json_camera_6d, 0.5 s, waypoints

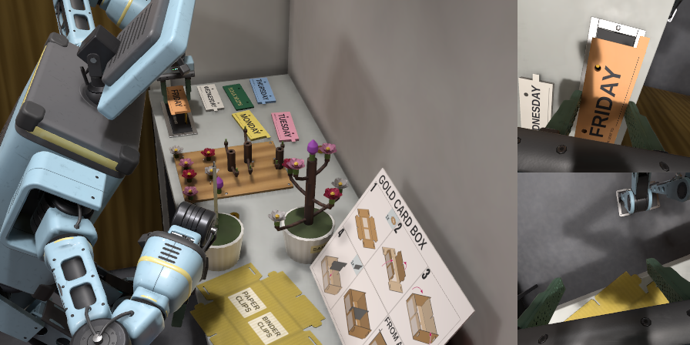R -166 261 1495, -20 79 58, -6 -60 80, 110. L -244 -224 2155, 1 80 60, -97 14 -18, 57. Base. Camera 1183, 0 -80 -60
{"right": {"position": [-0.166, 0.261, 1.495], "rotation": [-0.977, -0.132, -0.166, -0.055, -0.597, 0.800], "gripper": 0.110}, "left": {"position": [-0.244, -0.224, 2.155], "rotation": [0.234, 0.580, -0.781, -0.972, 0.144, -0.184], "gripper": 0.057}, "base": [0.000, 0.000, 0.000]}

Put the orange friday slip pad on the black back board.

{"right": {"position": [-0.166, 0.261, 1.495], "rotation": [-0.977, -0.131, -0.166, -0.056, -0.597, 0.800], "gripper": 0.110}, "left": {"position": [-0.243, -0.220, 2.157], "rotation": [0.234, 0.580, -0.780, -0.972, 0.143, -0.185], "gripper": 0.052}, "base": [0.000, 0.000, 0.000]}
